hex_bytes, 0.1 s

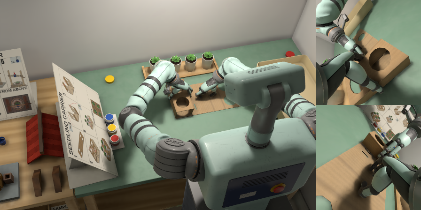R 236 1363 1036, -1 100 0, -97 0 -23, 23, tips 14 15 90, 13 64 91, 5 37 62. L 113 1324 1007, -13 99 -3, -96 -13 -23, 78, tips 13 5 105, 18 -88 104, 4 -83 106. Base. Camera 1363, 1 81 59, 100 -1 0

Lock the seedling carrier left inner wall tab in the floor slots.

800800800800800800B058008008008008008008008008008008008008008008003728007E7800801817805800800800800800800
